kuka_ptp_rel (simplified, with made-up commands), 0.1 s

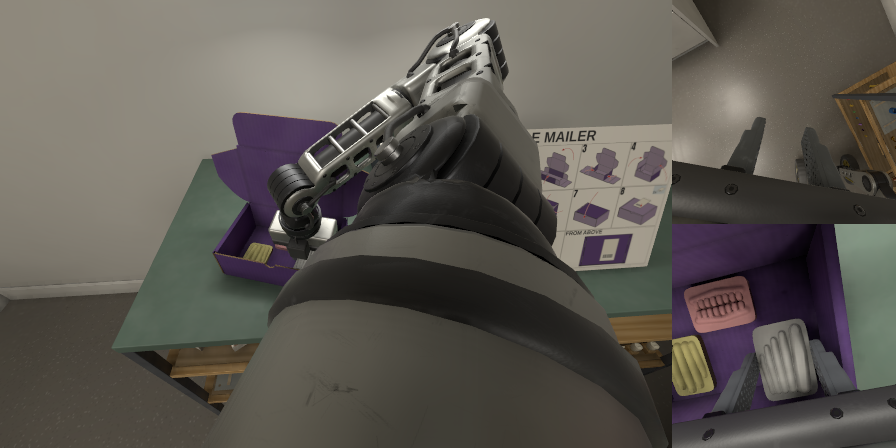R joints 39 94 -74 135 -123 71 -47, 244 -382 55, 3 -18 -98, -99 -15 0, 54. L joints 72 63 -76 96 78 -74 17, 506 323 142, 26 -8 -96, -28 -96 1, 40. Torso joints 437. Base. Head -69 46. Camera 69 -75 511, 25 -65 -72, -93 -36 0

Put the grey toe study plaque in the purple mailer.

R: PTP_REL {A1 -0.81, A2 -1.29, A3 -0.66, A4 -0.70, A5 -2.17, A6 0.21, A7 1.25}
R: GRIP(51.7)
